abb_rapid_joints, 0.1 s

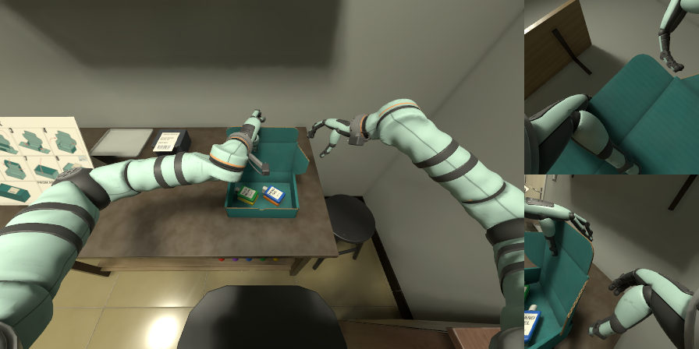R joints 46 59 -26 112 87 -69 52, 529 -163 210, 4 38 -92, 91 36 19, 61, tips 13 3 105, 18 76 106, 3 76 105. L joints 67 40 -63 115 19 -83 103, 563 10 225, 65 -18 -74, -71 20 -67, 81, tips 13 12 103, 18 -85 105, 3 -90 105. Torso joints 245. Base. Head 0 45. Camera 137 -1 564, 62 0 -79, 0 -100 0
T_ROB_R: MoveAbsJ [46.2,58.7,-26.2,112.0,86.6,-69.0,52.0], vmax, fine, tool0;
T_ROB_R: g_MoveTo 60.6;
T_ROB_R: Set_thumb [13.4,2.7,105.1];
T_ROB_R: Set_index [18.0,75.9,105.5];
T_ROB_R: Set_middle [3.2,76.0,105.5];
T_ROB_L: MoveAbsJ [67.2,40.1,-63.2,115.4,19.3,-83.4,103.3], vmax, fine, tool0;
T_ROB_L: g_MoveTo 80.6;
T_ROB_L: Set_thumb [12.7,12.4,102.6];
T_ROB_L: Set_index [17.9,-85.4,105.4];
T_ROB_L: Set_middle [3.2,-89.6,105.1];
Set_torso [244.9];
Set_base [0.0,0.0,0.0];
Set_head [0.1,44.7];

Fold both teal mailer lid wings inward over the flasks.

T_ROB_R: MoveAbsJ [46.4,58.5,-26.3,111.6,86.7,-69.0,51.8], vmax, fine, tool0;
T_ROB_R: g_MoveTo 60.8;
T_ROB_R: Set_thumb [13.2,2.6,105.1];
T_ROB_R: Set_index [17.9,76.1,105.5];
T_ROB_R: Set_middle [3.2,76.2,105.5];
T_ROB_L: MoveAbsJ [62.9,39.0,-65.1,115.8,3.7,-81.8,107.6], vmax, fine, tool0;
T_ROB_L: Set_thumb [12.9,11.0,103.5];
T_ROB_L: Set_index [18.0,-88.6,104.6];
T_ROB_L: Set_middle [3.1,-89.7,105.0];
Set_base [0.0,-0.1,0.0];
Set_head [0.0,44.7];
